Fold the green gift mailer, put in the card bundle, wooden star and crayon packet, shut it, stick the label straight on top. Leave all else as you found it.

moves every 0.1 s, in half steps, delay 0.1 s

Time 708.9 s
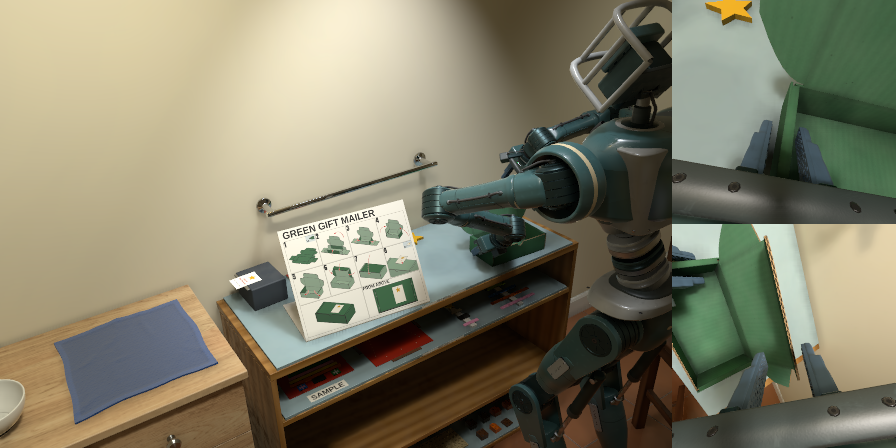C527 R625694680476583550463445575040e705646688 L597743659470570565590498544028e555668595

R504488493 L516446466478500490503
L517436459464500483500
L517438459457500479500
L512456473469500486500
hold
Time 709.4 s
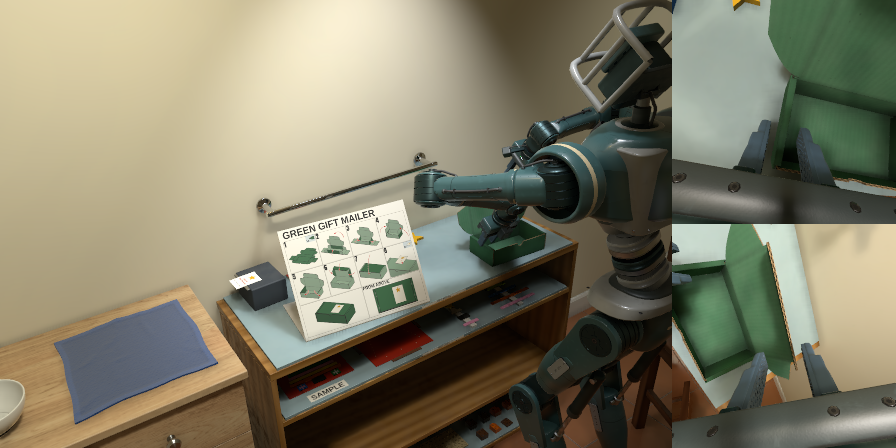C527 R626692679476584549463445575040e705645688 L601729651480587546590498543031e550657594

hold
L499500502
hold
hold
R500500500
L500500500
R499498497 L501498498
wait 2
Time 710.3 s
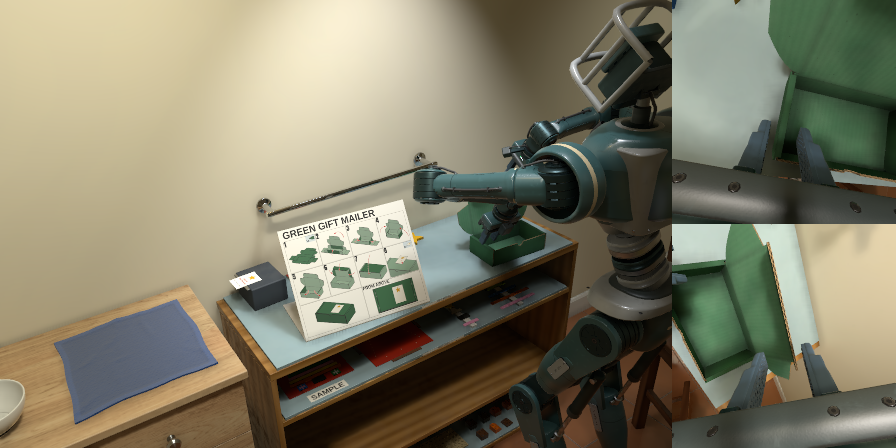C527 R625692678476584549463445575040e704645688 L601728650480588543590499544031e550654594

hold
L495506513482500499481
L492510523464498499469
L493512526458498498500e527478546
L498516517461498497500e529488543
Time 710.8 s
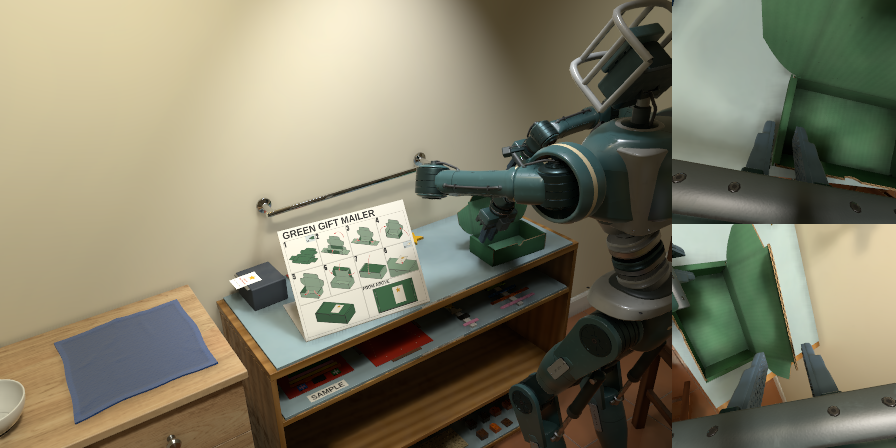C527 R625692678476584549463445575040e704645687 L601729653480594529590506544017e552653598

R500500500 L499514511472498496500e520498527
L500514504484498496500e511506513
L500518500e506508506
L500522500498500499500
L498528499
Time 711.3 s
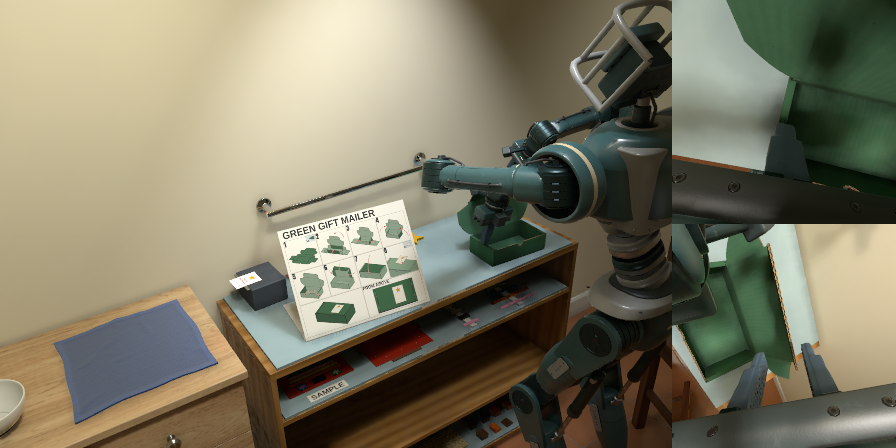C527 R625692678476584549463445575040e704645688 L601732655482598512589511543000e557652604

L498536499
L498538499
L498536499
L496520498
L499500497500500496520
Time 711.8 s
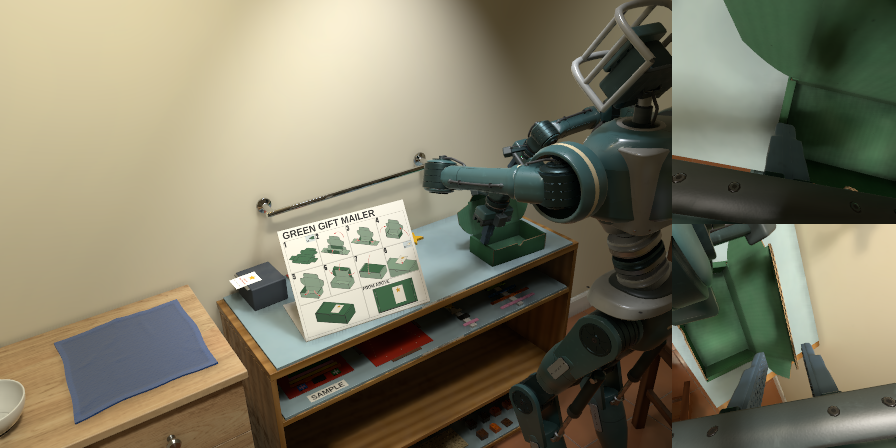C527 R626692678476583550463445575040e704645687 L601733655482598511589512543000e557652604

L504474497506500489500
L508452498510500485500
L507460499508500489500
L503484499
hold
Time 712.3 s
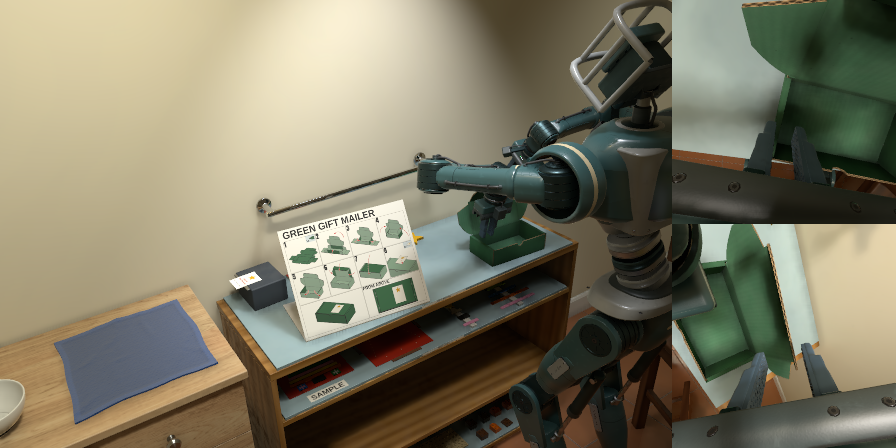C527 R625692678476584549463445575040e704645688 L602726655490598515590502543020e553650600

hold
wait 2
R528496506490524510500 L478468481504498500500e478474473
R557488512481550519500 L457436461508496502500
R572484514476562523500 L445416450510496503500
R570484513476562523500 L445418450508496502500
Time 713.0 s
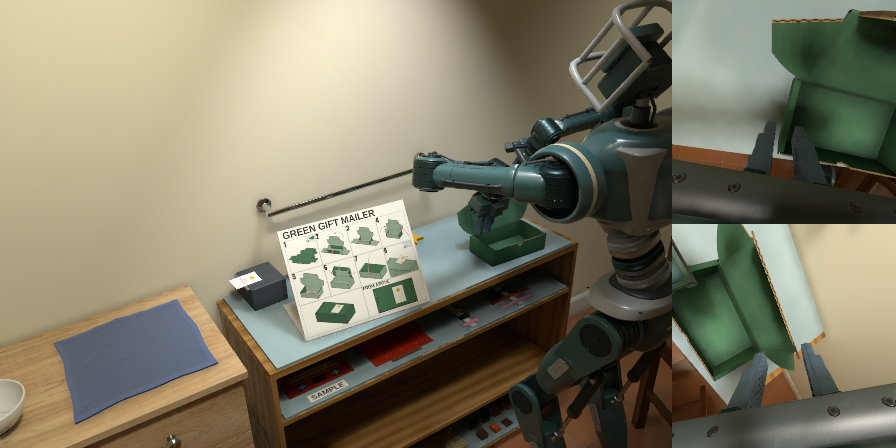C527 R633690680479586547485450585040e713647688 L596717650489598519589501545020e546643590

R569488515476564523500 L443418454508496502500
R569486515478564524500 L446420453508496502500
R569486515478562524500e573500491 L444418452509496505500e476462405
R568486514476560523500 L446420453509496505500e482466402
R568486514476562523500 L446418453508496502500e490472399
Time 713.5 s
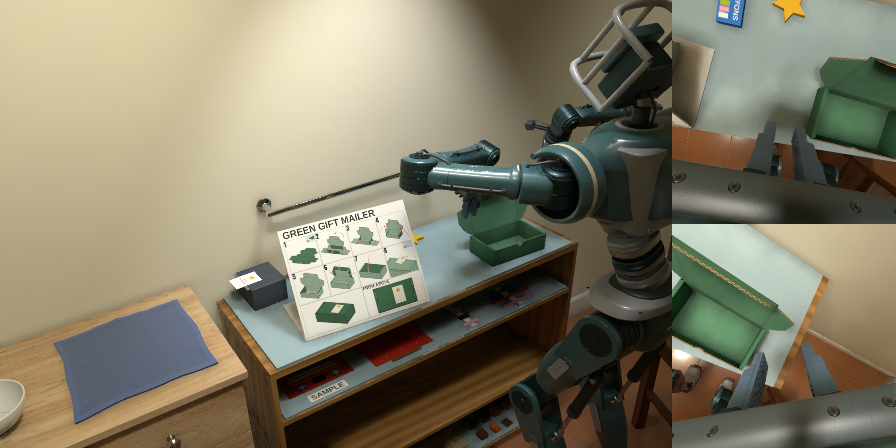C527 R649687683484590540539468586040e728649687 L583698639487596526588499548020e539635571

R568486514477564522500 L447424455508496502500
R568486514477562522500 L468452471
R561488513477558522500 L488484489
R541492508485536515500
R514496503495514504500
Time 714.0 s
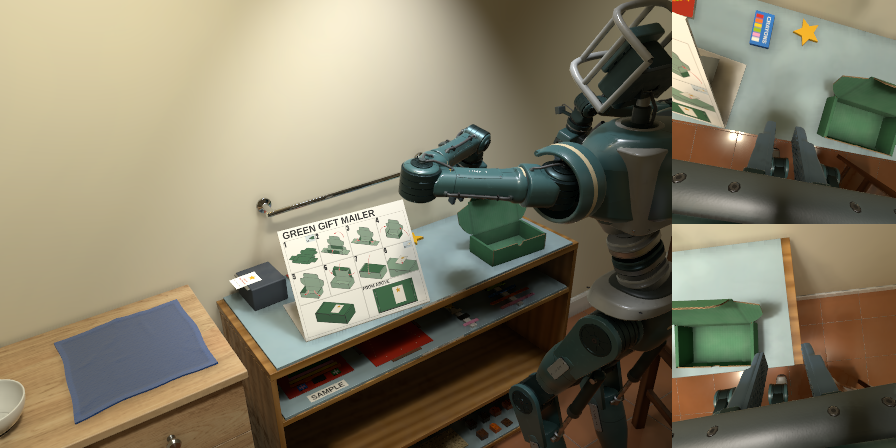C527 R668683686483594529586499552040e750648679 L573683630485594531587498549020e538631552

R500500500
hold
R502500501500500500500
hold
R500500500 B500501501
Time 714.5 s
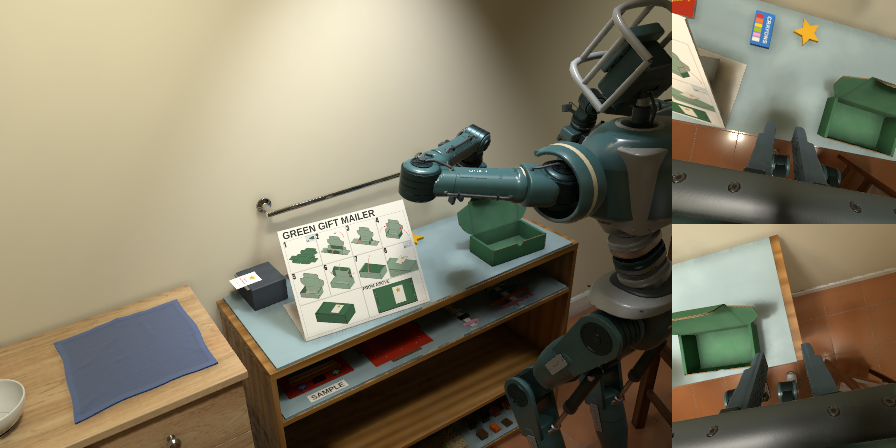C527 R668682686484594529587500550040e750648679 L573683630484594531587498549020e538631552

B499505504
B498511509
B497517514
B497522518
B496527521
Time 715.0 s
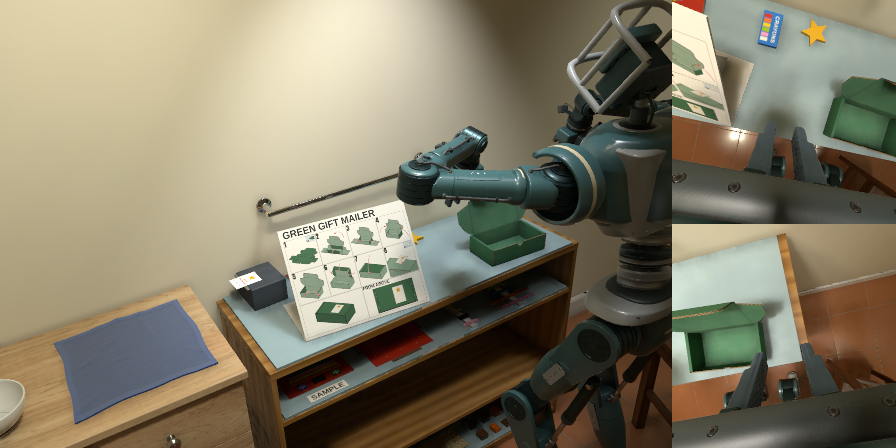C527 R661682682483594528585500552040e741648678 L567683624483594530585498552020e533631544

B495531524
B494535527
B494537529
B494537530
B494537530
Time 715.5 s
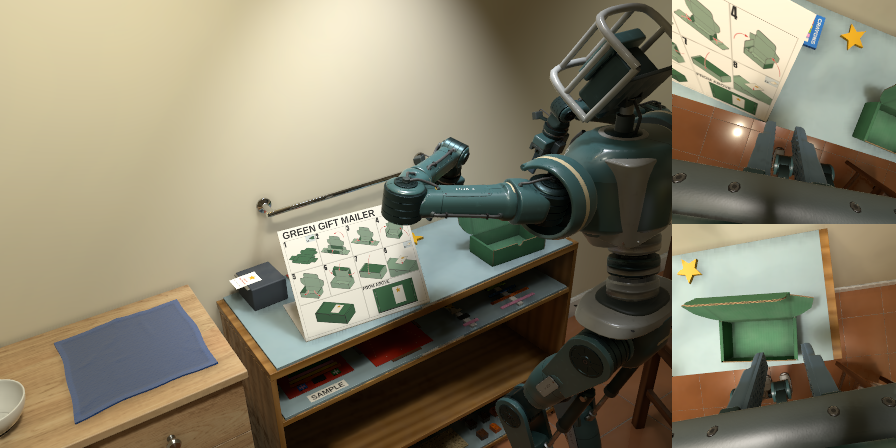C527 R640682671480594527581500559040e722648674 L551683605481594529581498559020e525631524

B494536529
B494535528
B495533527
B496529524
B496525520
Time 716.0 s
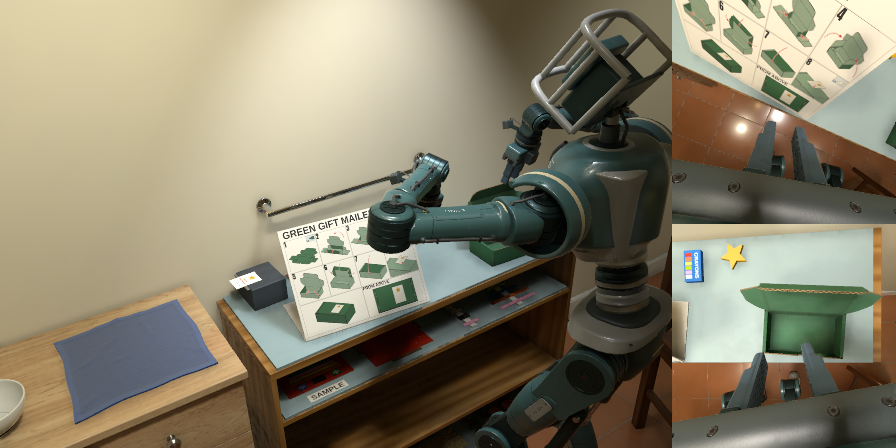C527 R615682655478594525574500567040e696648666 L534683580478594527574498567020e516631497

B497520516
B498515511
B499509507
hold
B502504504
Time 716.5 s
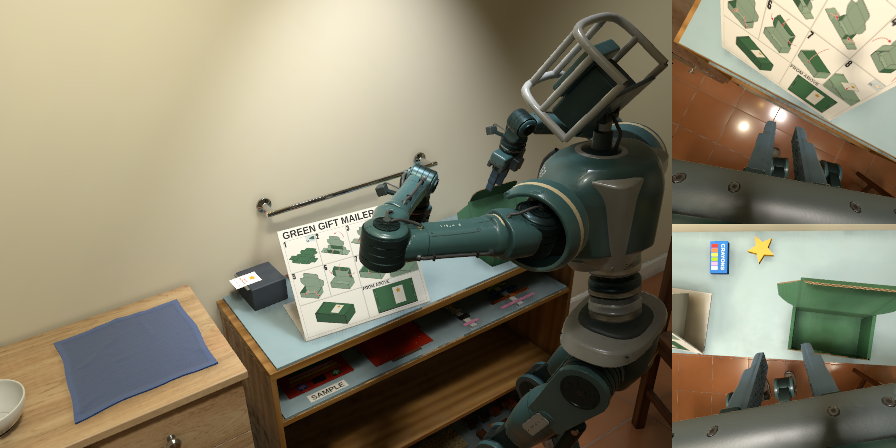C527 R603682646477594524570500571040e684648661 L526683567477594526571498571020e513631483

B505509509
B508517516
B511523522
B513528527
B515532531
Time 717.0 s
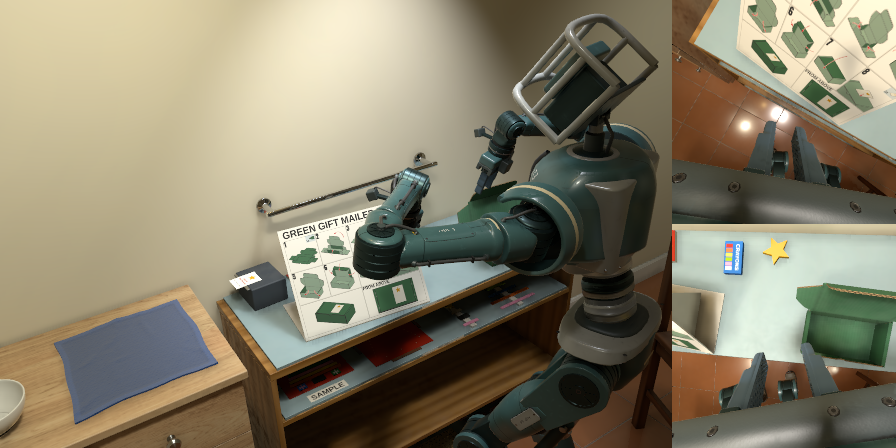C527 R590682641475594522567500575040e666648661 L517683558475594524567498574020e507631472

B516535533
B517537534
B517537535
R500500500 B516536535
B515534533
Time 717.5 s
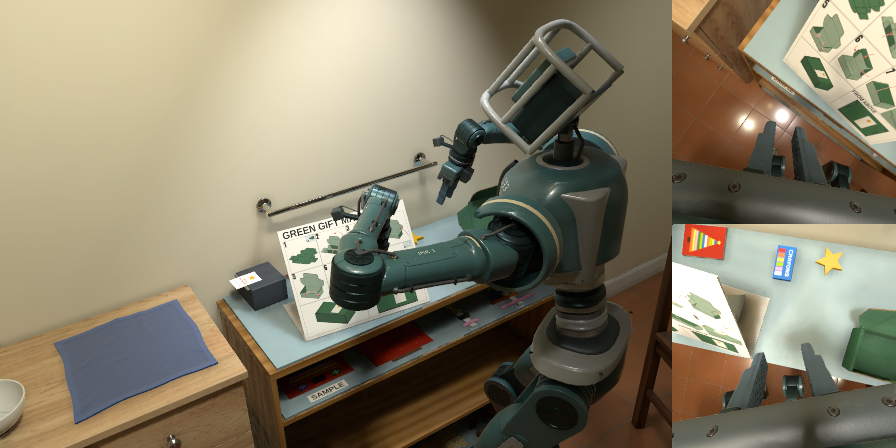C527 R558682627473594519557500582040e631648656 L496683536473594521557498582020e497631448

B514532530
B513527526
B511522522
B508516516
B505510510
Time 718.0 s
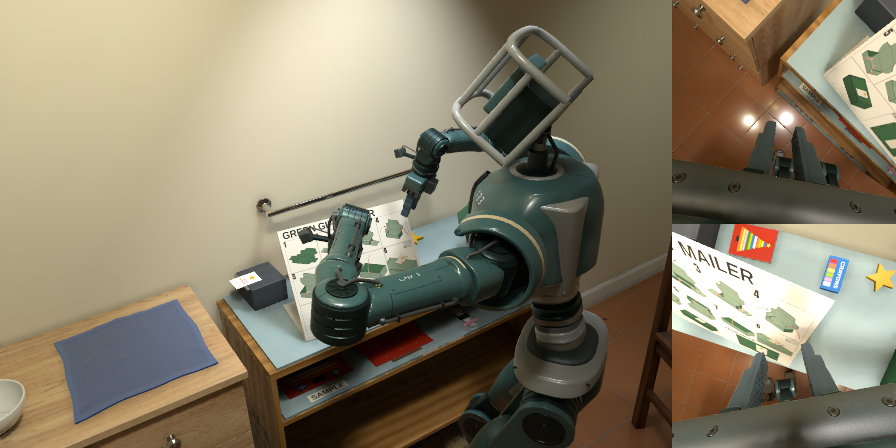C527 R535682613471594516549500587040e607648649 L482683516471594518549498587020e492631431

hold
hold
hold
hold
hold
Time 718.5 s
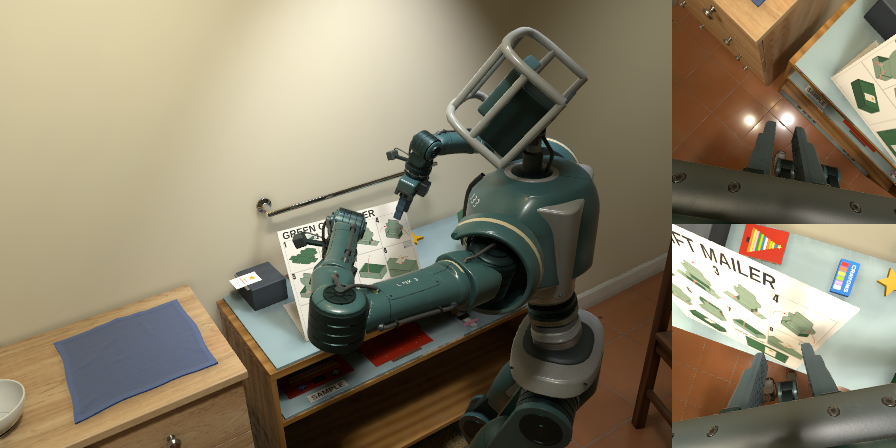C527 R533682612471594516548500588040e605648649 L480683514471594518548498588020e491631430

E497499
E480498
E450495
E415491
E385488
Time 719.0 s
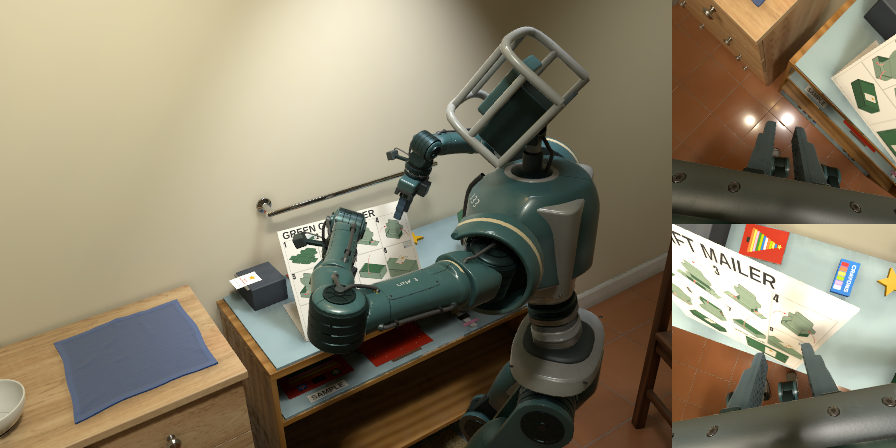C527 R532682612471594516548500588040e605648649 L480683514471594518548498588020e491631430

E367486
E365486
E381488
E410491
hold
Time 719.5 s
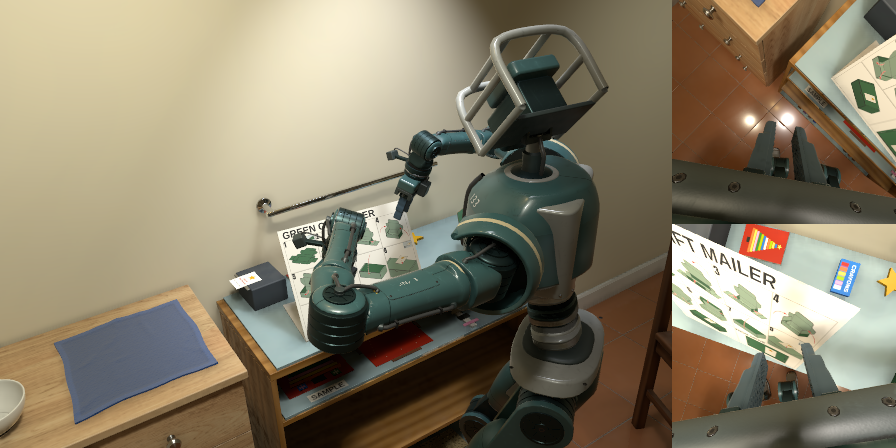C527 R532682612471594516548500588040e605648649 L480683514471594518548498588020e491631430

hold
hold
hold
hold
hold
hold
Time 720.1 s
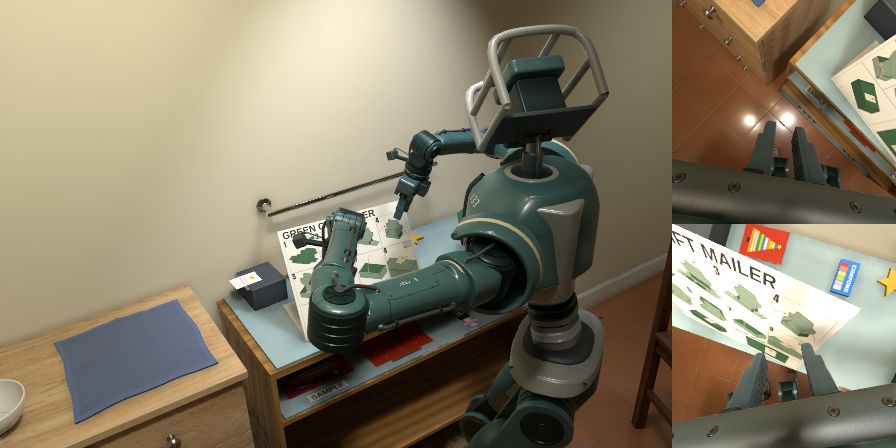C527 R532682612471594516548500588040e605648649 L480683514471594518548498588020e491631430

R520504513482522501490
R541510525463544502500
R552512531453556503500
R552510531453554503500
R548510532453554503500
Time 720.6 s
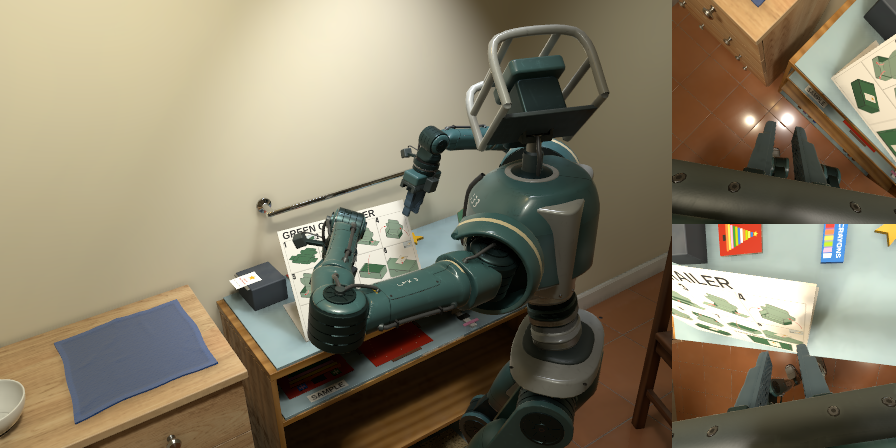C527 R542685617471596498574524563030e625646648 L480683514471594518548498588020e491631429

R546512532453554503500
R541514533453556503500
R537518536453556503500
R528524539455556501500
R518528541455556501500
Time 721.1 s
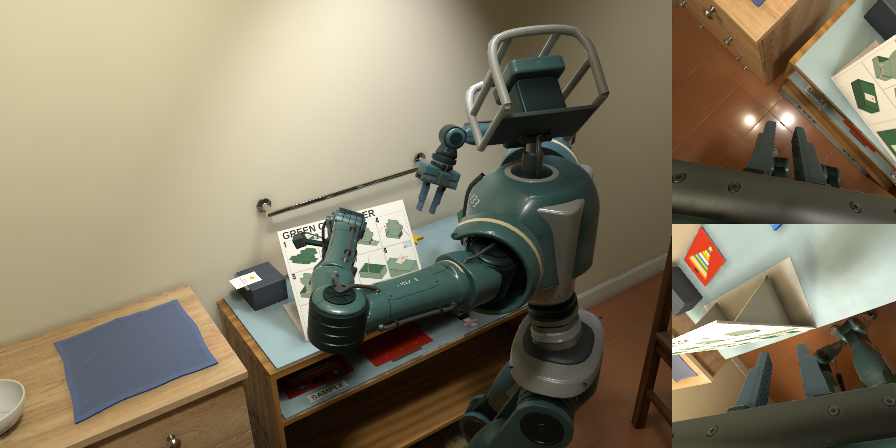C527 R552689626461589475591541505030e648638640 L480683514471594518548498588020e491631429

R503538547455556501500
R491550553456558499500
R476562559458556497500
R464570563460556498500
R451578565460558498500
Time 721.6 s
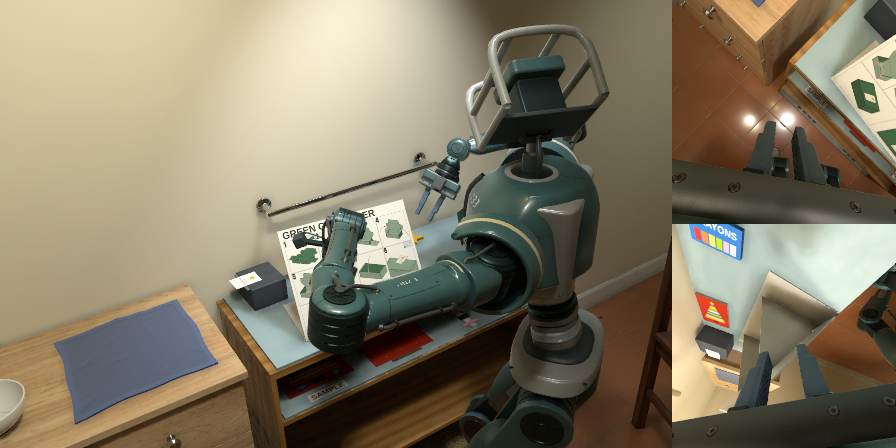C527 R549702640446577467577531445030e648639640 L480683514471594518548498588020e491631429

R443584566460558498500
R431586564460556496500
R422582556464552496500
R405576537472542498500e412560516
R392566517480530499500
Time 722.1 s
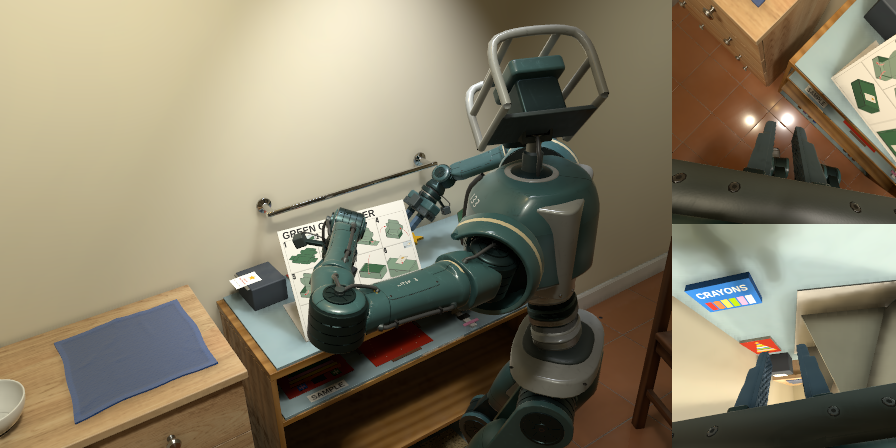C527 R531724656433568471542504409030e630654646 L480683514471594518548498588020e491631430

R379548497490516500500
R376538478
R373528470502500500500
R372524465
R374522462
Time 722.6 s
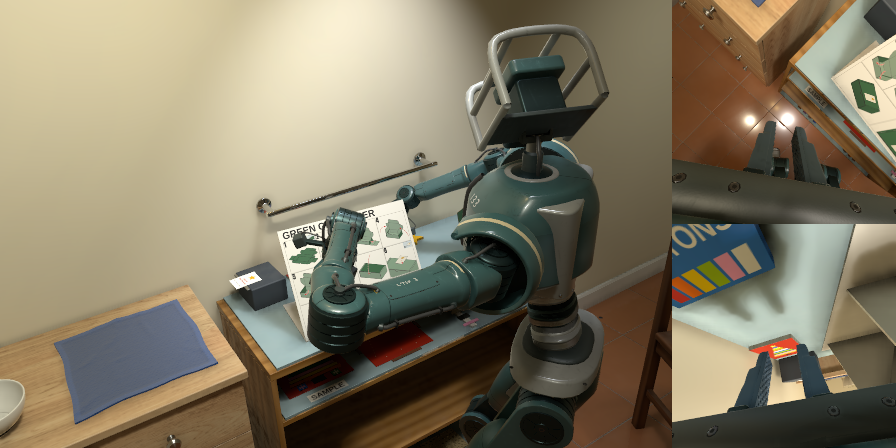C527 R503734653431567473536499407030e608664646 L480683514471594518548498588020e491631430

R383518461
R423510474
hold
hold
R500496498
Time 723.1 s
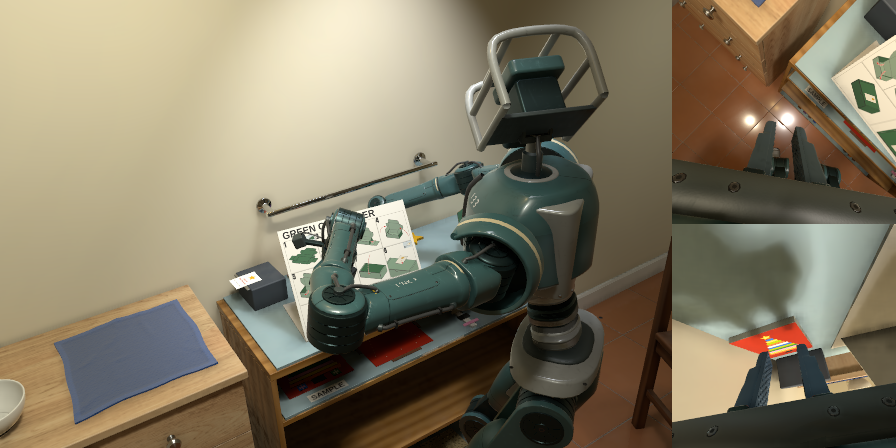C527 R483737648431567473536500407030e586671639 L480683514471594518548498588020e491631430

R498498498
hold
R502500502500498500540
R513504510500494500540
R525508520500490500540
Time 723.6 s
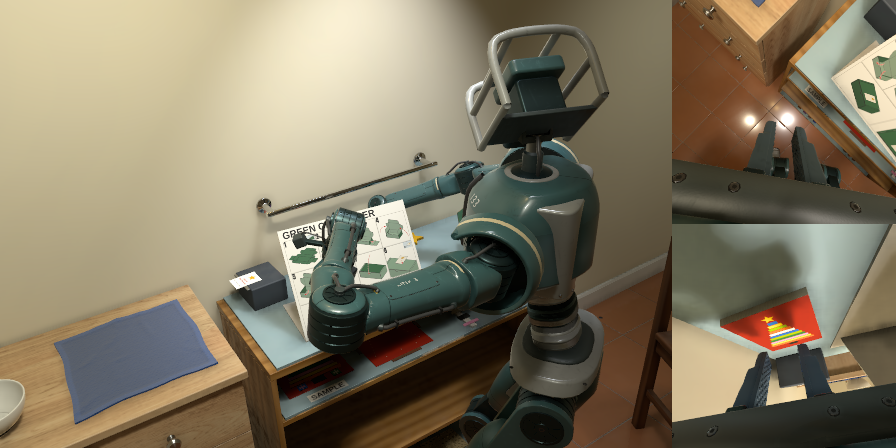C527 R483737648431567473537500407037e586670639 L480683514471594518548498588020e491631430

R532510525500488500540
R533510523500486500540
R520506513500490500540
R505506505500496500540
R494518497500500500533
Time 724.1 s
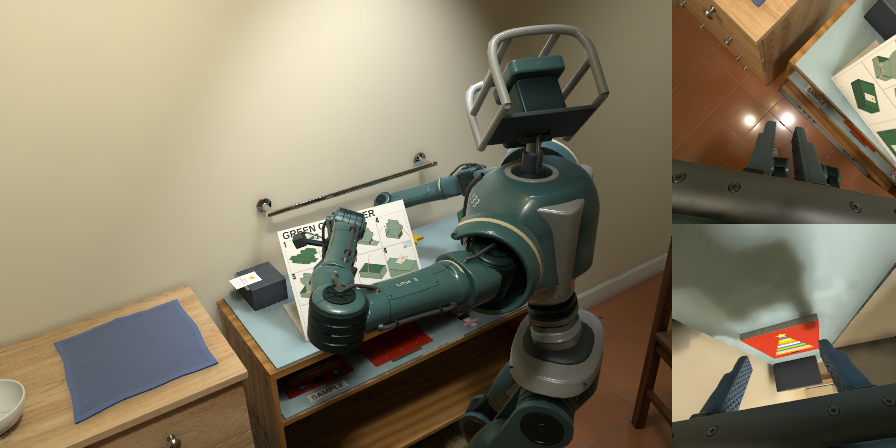C527 R490739653434567466546500411082e587672638 L480683514471594518548498588020e491631430

R491530494
R491532494
R492526497
R496516497
R498508500
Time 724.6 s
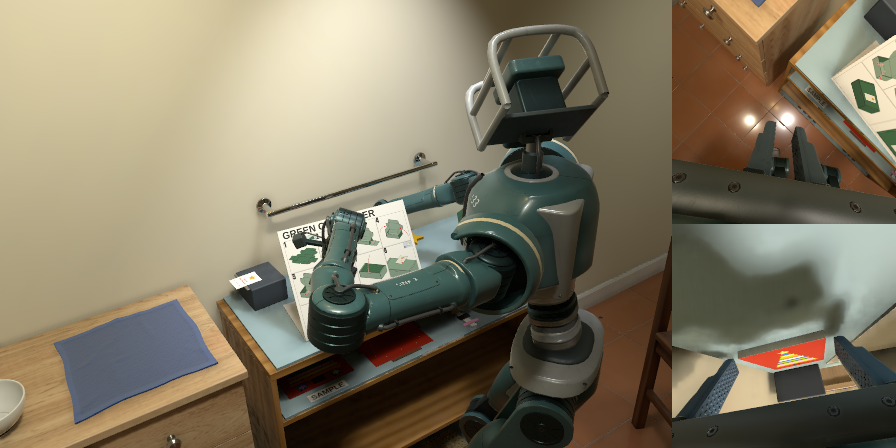C527 R488745652434567466545500411110e582676635 L480683514471594518548498588020e491631429

R500504500
R500502500
hold
R500498500500500500494
R500500500
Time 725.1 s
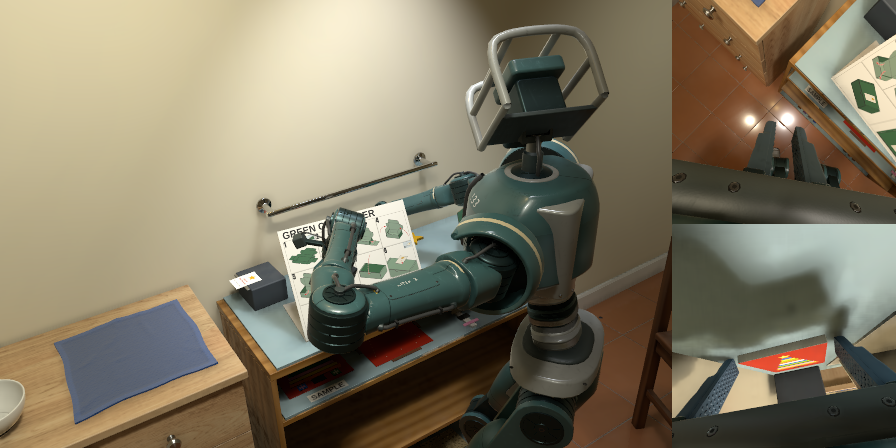C527 R488746652434567466545500411110e581677634 L480683514471594518548498588020e491631430

hold
R500500500500500500494
hold
R500500500500500500494
hold
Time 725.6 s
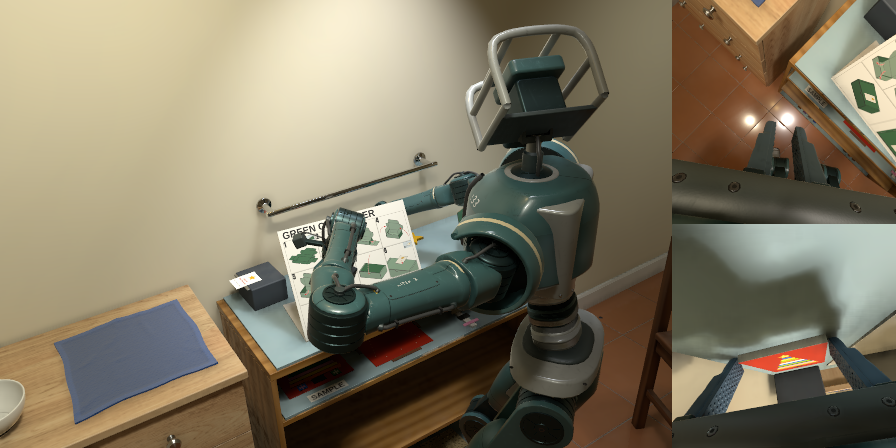C527 R488746652434567466545500411095e581677634 L480683514471594518548498588020e491631430

R500500500500500500494
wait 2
R500498500
R500490500
R502480502e512482516
R517468507
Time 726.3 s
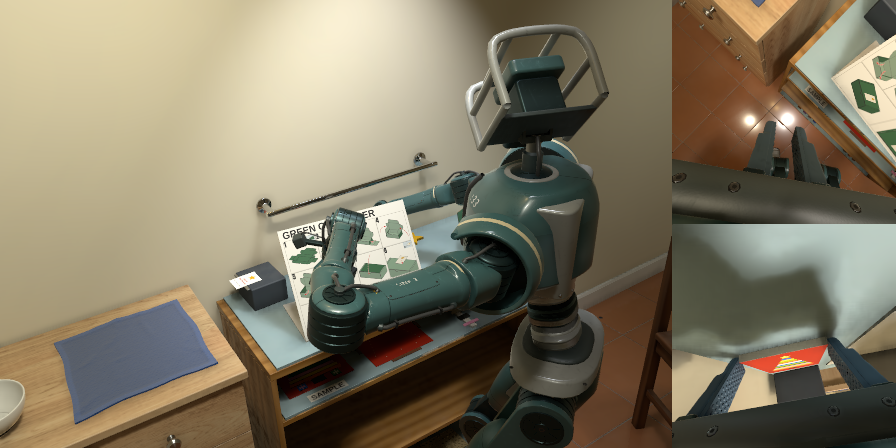C527 R488744652434567466545500411095e583675635 L480683514471594518548498588020e491631430

R529462511
R525472508
hold
hold
hold
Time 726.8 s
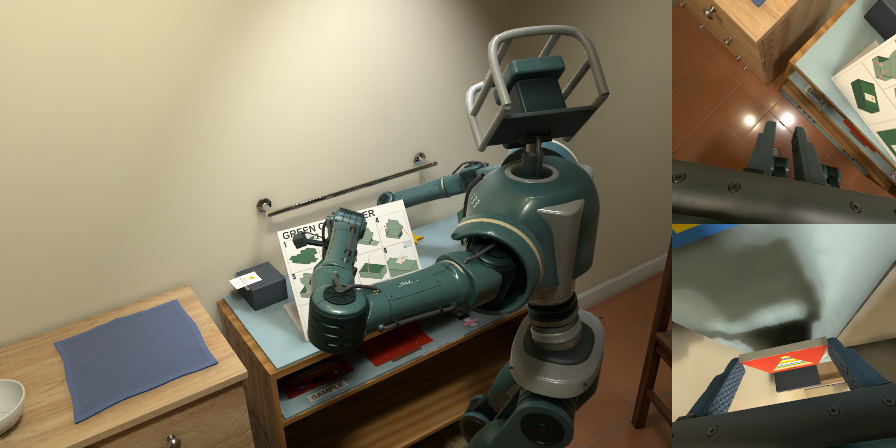C527 R492739653434567466545500411095e590671640 L480683514471594518548498588020e491632429

R533482511509506509500
R568462521519510519500
R595448529524512524500
R599444526524512524500
R606444523525512520500
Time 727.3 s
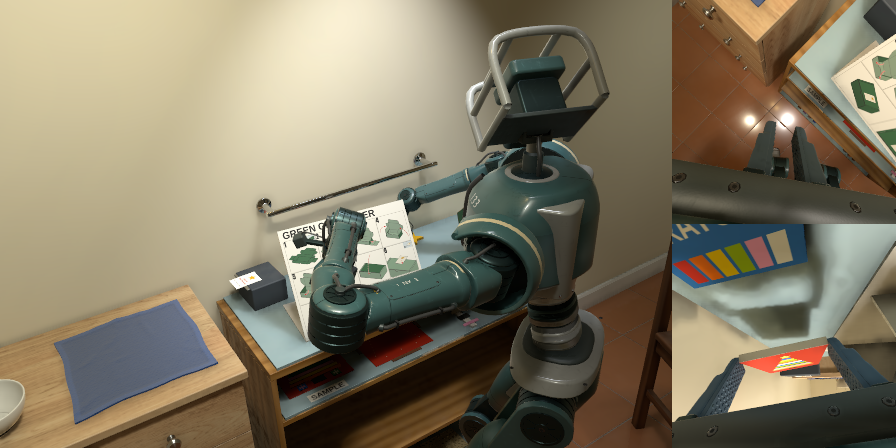C527 R506732657424562480538518409095e609667645 L480683514471594518548498588020e491632430

R611444518522510514500
R612446510516508503500
R615450502510506489500
R617456492504504476500
R618460484499504465500
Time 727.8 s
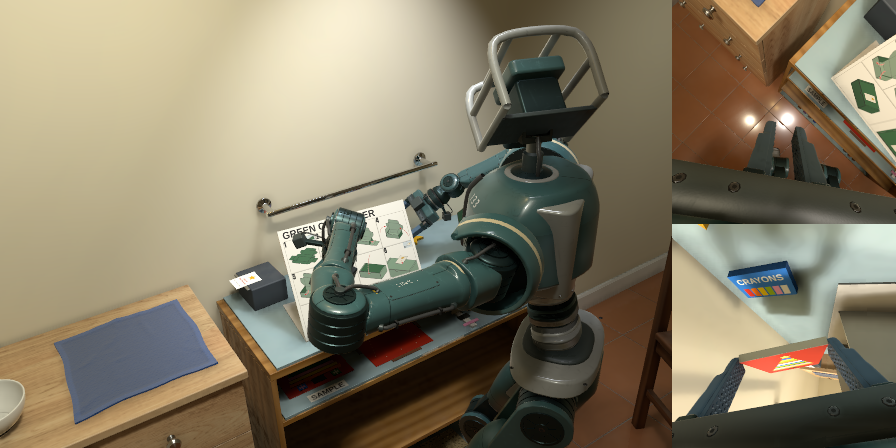C527 R536718659422562497530533410095e639649644 L480683514471594518548498588020e491632429

R621460481494502459500
R623460479491502454500
R625462477489502452500
R625462477490502450500e545440457
R627462480491502452500e542446454
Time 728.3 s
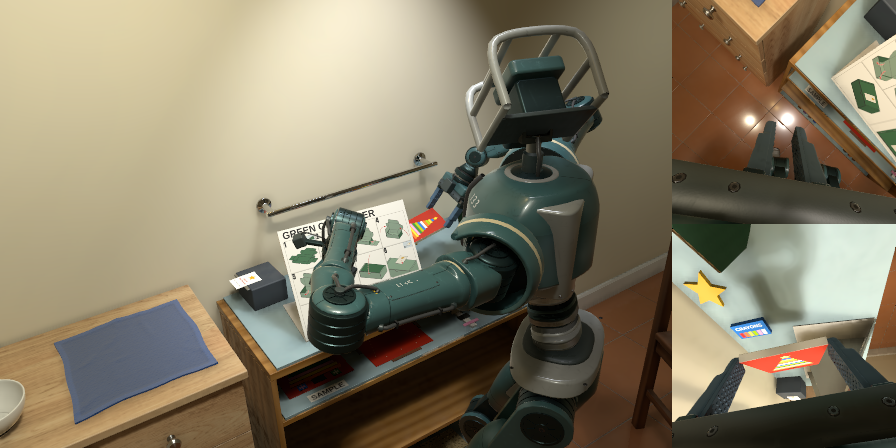C527 R567707653450586494537515408095e656628634 L480683514471594518548498588020e491632430

R630462484491502452500
R631470491491502458500
R631478503492502464500
R628494520496500473500
R619510541498498486500
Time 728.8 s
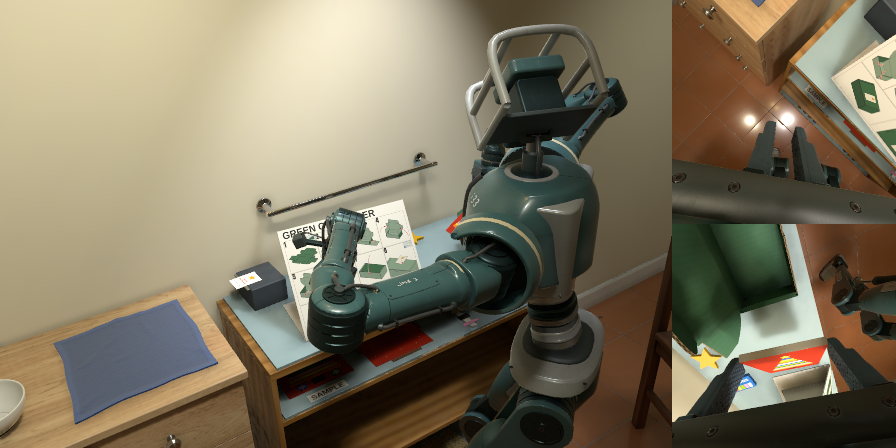C527 R603699651485598487538494408095e666611619 L480683514471594518548498588020e491631430

R611524556500496498500
R603532565501496504500
R600536569503496507500e519530493
R596536568503496509500
R596536568503494509500
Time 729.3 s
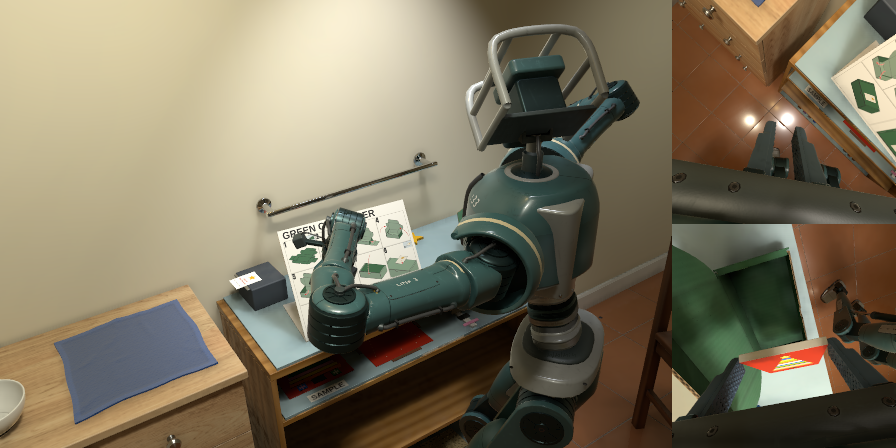C527 R628706665483598488541495409095e669614615 L480683514471594518548498588020e491631429

R596536568503494509500
R575528552503496507500
R538514526
hold
hold
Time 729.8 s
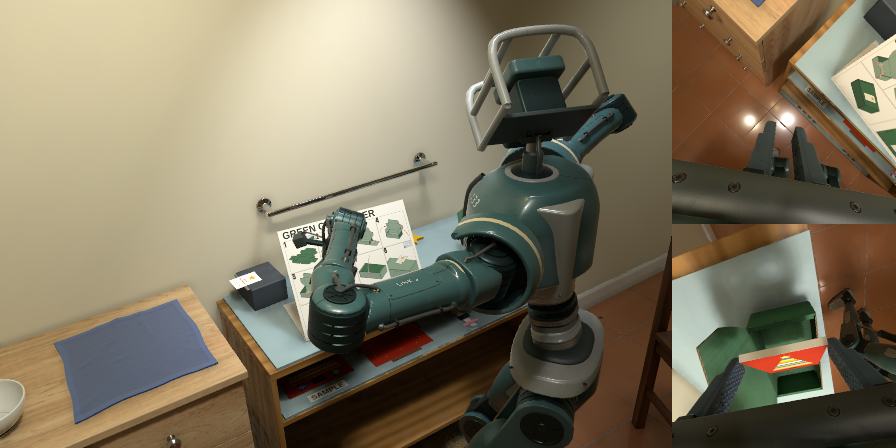C527 R646713677478597489544500410095e670623618 L480683514471594518548498588020e491631429

hold
R500526500500500502507
R500552500
R498564500500498500500
R498560500
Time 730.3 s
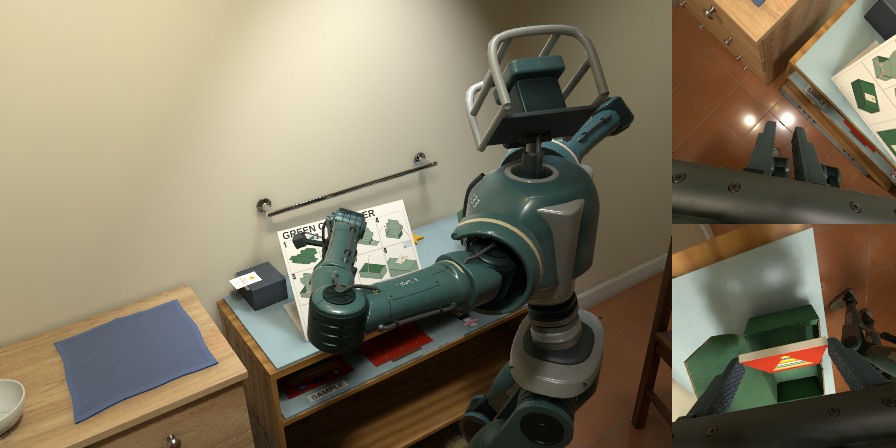C527 R646720677478597489544500410095e670625620 L480683514471594518548498588020e491631430

R498546500
R500528500
R500516500
R500510500500500500510
R500504500500500500509
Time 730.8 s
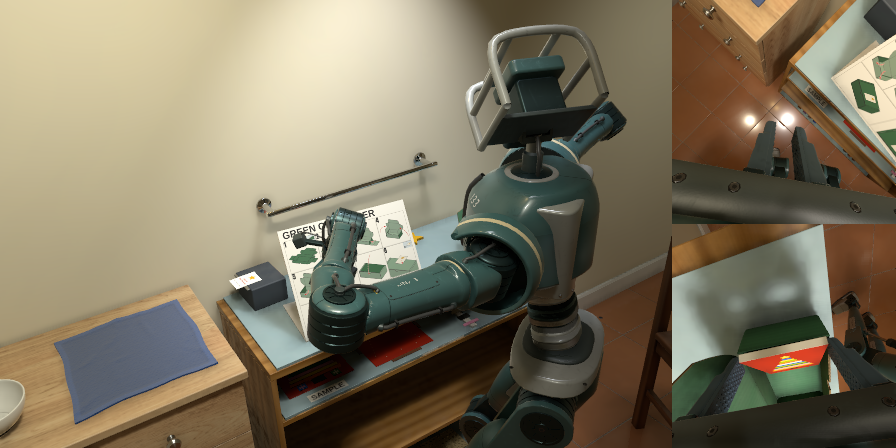C527 R646729677478597489544500410096e667630624 L480683514471594518548498588020e491631430

hold
R500500500
R504500501500500498500
R519500509508500485500
R536498518519500471500
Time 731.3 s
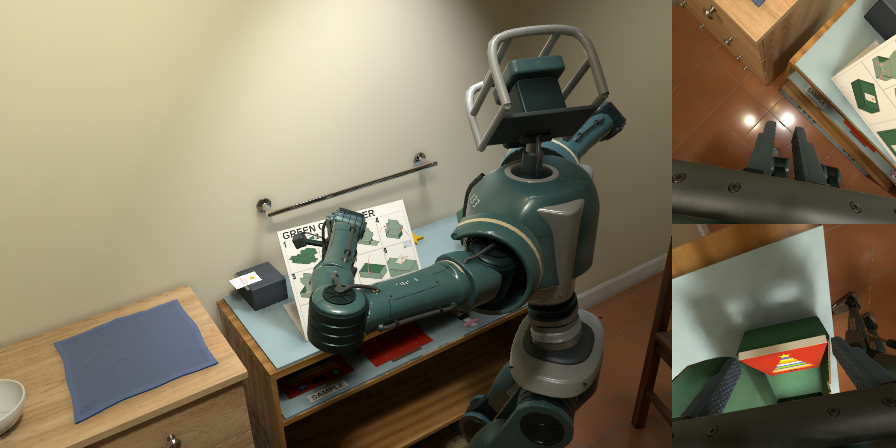C527 R647729677482598491544500410104e667629624 L480683514471594518548498588020e491631429

R542500519524500463500
R538504518524502461500
R522512514522502463500
R507514507519500469472
R500508502513500482500
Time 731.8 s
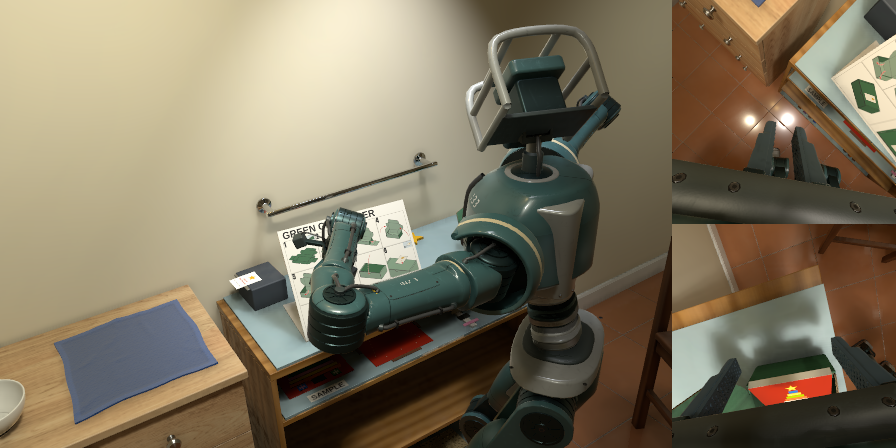C527 R654731681512599509544503410104e663622626 L480683514471594518548498588020e491631430

hold
hold
hold
hold
R498500500500500500474
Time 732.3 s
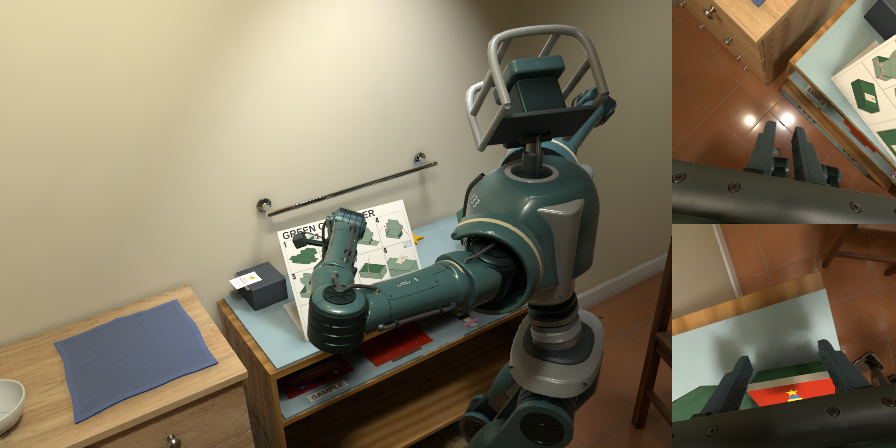C527 R654731681517598512544504410076e661621627 L480683514471594518548498588020e491631430

R489502494
R474504488
R451504476
R437506466
R431510463
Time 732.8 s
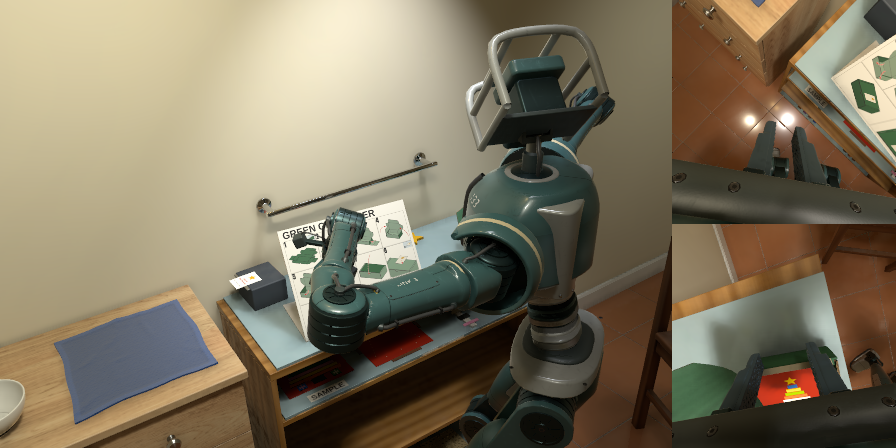C527 R647732678517598513544504410050e660621628 L480683514471594518548498588020e491631430

R438520468
R458544481
R479564491
R492558497
R494540499
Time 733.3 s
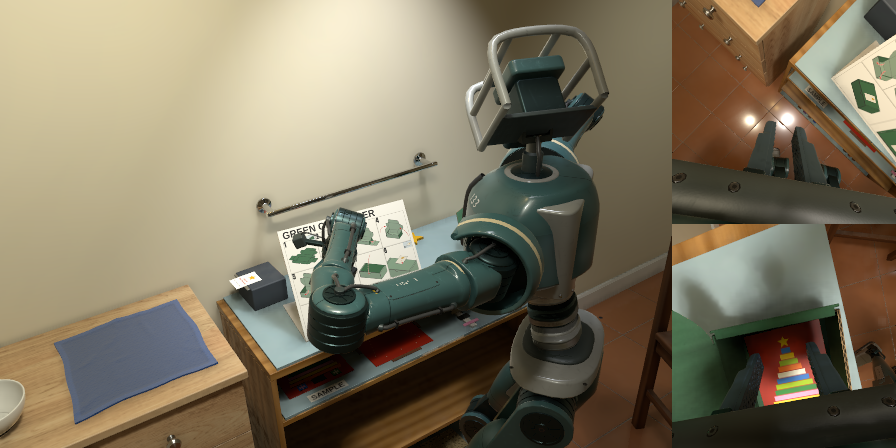C527 R636743672517598512544503410050e655628634 L480683514471594518548498588020e491631430

R494520497
R491514494
R475514490
R460512484
R468506487
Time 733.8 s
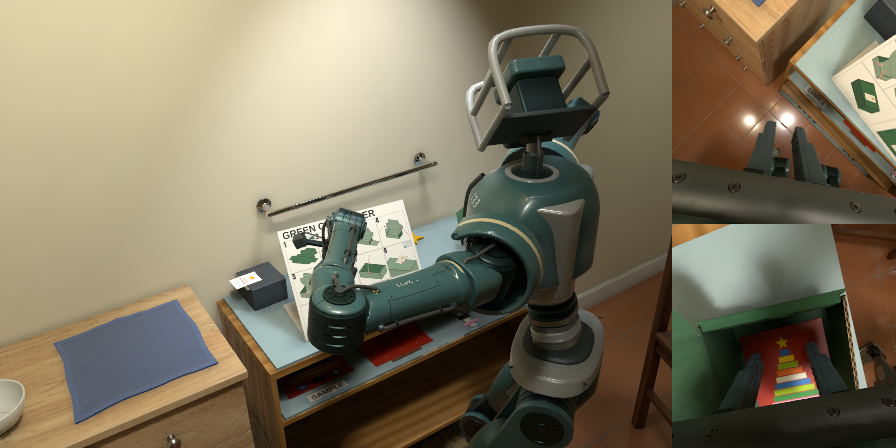C527 R631744670518598512544503410050e654630635 L480683514471594518548498588020e491631429

R487492494
R500454500e526474478
R508414503e536450463
R518406499e535442457
R527424496e529448460
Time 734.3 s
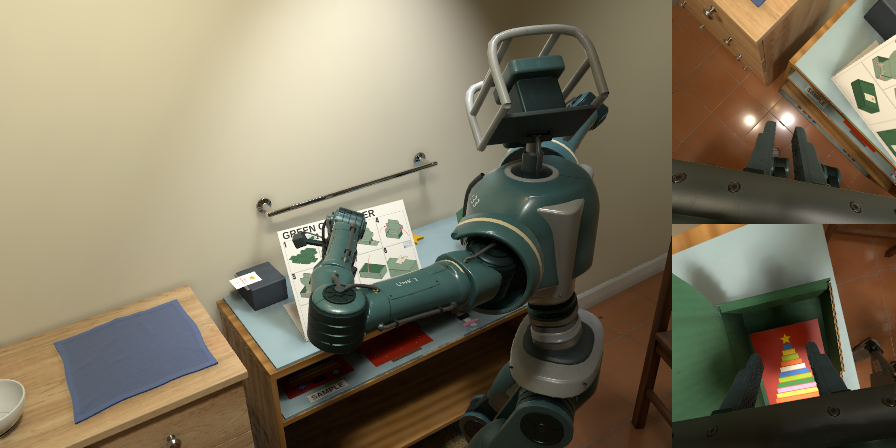C527 R631733670517598513544504410050e658625631 L480683514471594518548498588020e491631430

R521456497
hold
hold
hold
hold
